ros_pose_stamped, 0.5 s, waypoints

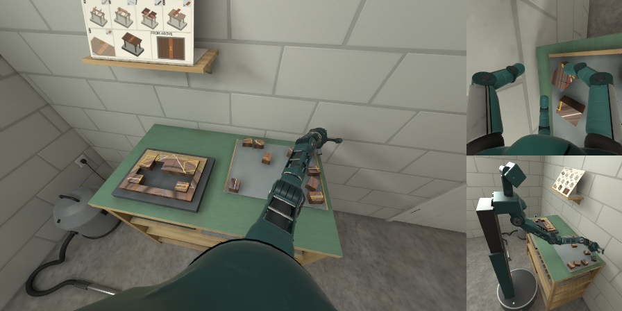R 773 -287 100, 57 -29 -77, -58 53 -63, 75, tips 0 -46 153, 39 23 153, -40 23 152. Base. Camera 106 15 682, 64 13 -76, 20 -98 0
pose: {position: {x: 0.7729, y: -0.2868, z: 0.0996}, orientation: {x: -0.406, y: 0.848, z: -0.269, w: 0.209}}
gripper: {position: 0.0750}
thumb: {thumb_x: 0.0000, thumb_y: -0.0457, thumb_z: 0.1526}
index: {index_x: 0.0394, index_y: 0.0228, index_z: 0.1528}
middle: {middle_x: -0.0400, middle_y: 0.0231, middle_z: 0.1523}
base: {forward: 0.0000, left: 0.0000, turn_left: 0.000}

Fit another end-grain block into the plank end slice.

pose: {position: {x: 0.7729, y: -0.2853, z: 0.0537}, orientation: {x: -0.406, y: 0.848, z: -0.269, w: 0.209}}
gripper: {position: 0.0754}
thumb: {thumb_x: 0.0000, thumb_y: -0.0459, thumb_z: 0.1526}
index: {index_x: 0.0397, index_y: 0.0229, index_z: 0.1529}
middle: {middle_x: -0.0401, middle_y: 0.0234, middle_z: 0.1526}
